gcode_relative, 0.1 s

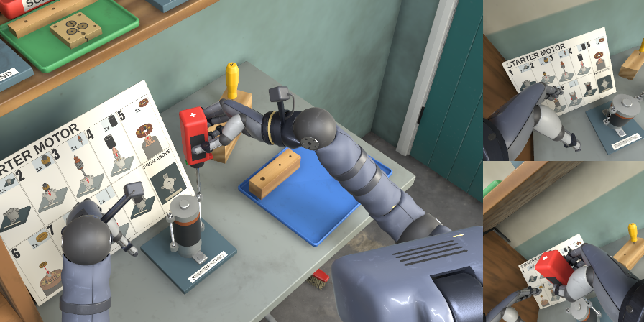R 624 -6 333, 16 91 -38, 99 -17 0, 36, tips 15 19 125, 21 70 126, 4 70 125, -12 70 121, -28 66 109. L 595 182 208, 9 -38 -92, -97 -24 0, 96, tips 15 12 123, 21 -106 124, 4 -106 125, -13 -107 122, -28 -104 102. Base. Camera -82 304 1145, 57 -33 -75, -49 -87 1

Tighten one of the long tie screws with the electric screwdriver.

T1 G91 G1 X0.0 Y0.0 Z0.0 A0.0 B0.0 C0.0 S21.6
